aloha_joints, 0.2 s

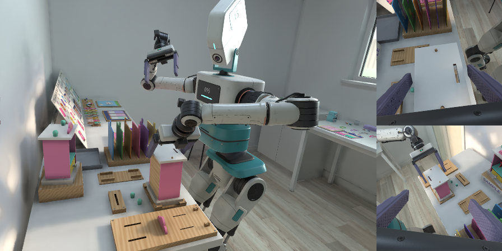R joints 81 43 -24 123 -69 93 40, 346 -81 1178, 23 73 -64, 77 -54 -35, 128. L joints 120 71 -123 107 -42 64 -70, 413 211 942, -2 -67 -74, -100 2 1, 118. Torso joints 295. Base. Camera 738 997 1305, -44 -85 -29, -90 43 9
[2.094, 1.240, -2.153, 1.869, -0.741, 1.117, -1.230, 0.92, 1.415, 0.754, -0.419, 2.141, -1.210, 1.628, 0.691, 1.00, 0.295, 0.000, 0.000, 0.000]

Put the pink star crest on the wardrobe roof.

[2.132, 1.261, -2.119, 1.840, -0.725, 1.197, -1.216, 0.61, 1.414, 0.754, -0.419, 2.141, -1.210, 1.628, 0.690, 1.00, 0.295, 0.000, 0.000, 0.000]
